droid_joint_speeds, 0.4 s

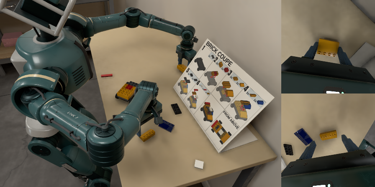R joints 103 43 -110 117 -88 76 124, 395 -154 919, 1 0 -100, -78 -63 -1, 86. L joints 89 34 -101 54 96 -79 54, 610 302 891, 2 -1 -100, 56 -83 2, 63. Torso joints 378. Base. Camera 376 -737 1661, -1 73 -69, 100 1 -1

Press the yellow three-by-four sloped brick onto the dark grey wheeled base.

[0.01, 0.00, 0.01, 0.00, 0.01, 0.01, 0.00, 0.22, 0.20, 0.47, -0.03, 1.35, -0.13, -0.05, 1.21, 0.51, -0.005, 0.000, 0.000, 0.000]
